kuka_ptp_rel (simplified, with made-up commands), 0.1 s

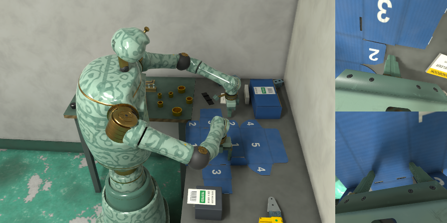R joints 72 15 -90 82 95 -96 12, 467 -40 15, 0 0 -100, 100 -6 0, 96. L joints 76 34 -86 63 103 -89 53, 575 277 29, 0 1 -100, 8 100 1, 0. Torso joints 321. Base. Camera 260 -1200 1222, -2 79 -61, 100 -2 -5

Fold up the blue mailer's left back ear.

R: GRIP(96.1)
L: PTP_REL {A1 -0.65, A2 -0.68, A3 -0.03, A4 -0.81, A5 -0.66, A6 0.84, A7 -0.35}
